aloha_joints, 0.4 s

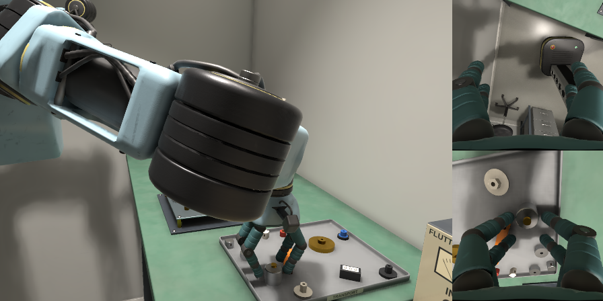R joints 48 73 -67 118 -108 80 67, 390 -305 30, 0 0 -100, -92 40 0, 35, tips 19 -25 131, 19 26 131, -19 26 131, -19 -26 131. L joints 118 103 -88 133 -74 115 -56, 281 382 273, 0 0 -100, 0 -100 0, 112, tips 19 66 131, 19 -66 131, -19 -66 131, -19 66 131. Torso joints 685. Base. Camera 11 -693 373, 57 78 -26, 81 -58 2
[2.059, 1.802, -1.539, 2.328, -1.286, 2.011, -0.982, 1.00, 0.019, 0.066, 0.131, 0.019, -0.066, 0.131, -0.019, -0.066, 0.131, -0.019, 0.066, 0.131, 0.837, 1.281, -1.165, 2.055, -1.888, 1.395, 1.175, 0.31, 0.019, -0.025, 0.131, 0.019, 0.026, 0.131, -0.019, 0.026, 0.131, -0.019, -0.026, 0.131, 0.685, 0.000, 0.000, 0.000]

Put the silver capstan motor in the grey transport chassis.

[2.060, 1.802, -1.539, 2.328, -1.285, 2.011, -0.981, 1.00, 0.019, 0.066, 0.131, 0.019, -0.066, 0.131, -0.019, -0.066, 0.131, -0.019, 0.066, 0.131, 0.837, 1.281, -1.164, 2.056, -1.888, 1.394, 1.175, 0.09, 0.019, -0.014, 0.129, 0.019, 0.010, 0.127, -0.019, 0.010, 0.127, -0.019, -0.010, 0.127, 0.685, 0.000, 0.000, 0.000]
